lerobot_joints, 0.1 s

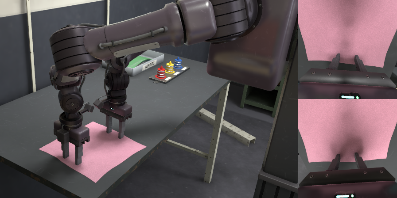R joints 68 2 -108 59 -63 -10 61, 475 7 14, 0 0 -100, 100 -5 0, 46. L joints 69 36 -106 75 -59 -9 36, 488 220 15, 0 0 -100, -100 5 0, 45. Torso joints 843. Base. Camera -158 898 671, 44 -79 -43, -85 -52 8
{"right_j1.pos": 68.4, "right_j2.pos": 2.4, "right_j3.pos": -107.7, "right_j4.pos": 59.4, "right_j5.pos": -62.9, "right_j6.pos": -9.6, "right_j7.pos": 61.1, "right_grip.pos": 42, "left_j1.pos": 69.4, "left_j2.pos": 35.9, "left_j3.pos": -106.1, "left_j4.pos": 75.5, "left_j5.pos": -58.6, "left_j6.pos": -9.4, "left_j7.pos": 36.2, "left_grip.pos": 41, "t1.pos": 843.4, "forward.pos": 0.0, "left.pos": 0.0, "turn_left.pos": 0.0}

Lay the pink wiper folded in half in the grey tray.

{"right_j1.pos": 67.9, "right_j2.pos": 1.8, "right_j3.pos": -108.0, "right_j4.pos": 57.9, "right_j5.pos": -62.4, "right_j6.pos": -9.3, "right_j7.pos": 60.4, "right_grip.pos": 42, "left_j1.pos": 69.2, "left_j2.pos": 35.6, "left_j3.pos": -106.1, "left_j4.pos": 74.8, "left_j5.pos": -58.4, "left_j6.pos": -9.2, "left_j7.pos": 36.0, "left_grip.pos": 41, "t1.pos": 843.1, "forward.pos": 0.0, "left.pos": 0.0, "turn_left.pos": 0.0}
